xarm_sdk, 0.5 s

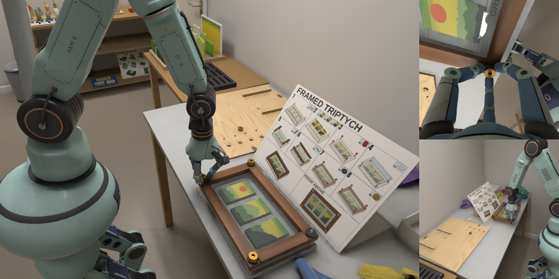R 314 -119 874, 0 0 -100, -97 24 0, 22, tips 0 -18 146, 17 10 147, -17 10 147. Base. Camera 63 -712 1478, 34 73 -59, 91 -42 -1
arm.set_servo_cartesian([313.6, -118.8, 874.2, 179.8, 0.1, -104.0])
arm.set_gripper_position(132)
arm.move_thumb(0.0, -17.7, 145.8)
arm.move_index(17.4, 10.0, 146.7)
arm.move_middle(-16.7, 10.0, 147.2)
base.move(0.0, 0.0, 0.0)

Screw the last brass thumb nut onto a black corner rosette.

arm.set_servo_cartesian([313.7, -118.8, 884.0, 179.8, 0.1, -104.0])
arm.set_gripper_position(165)
arm.move_thumb(0.0, -21.5, 145.9)
arm.move_index(18.8, 11.0, 146.8)
arm.move_middle(-19.1, 11.2, 147.2)
base.move(0.1, -0.1, 0.0)
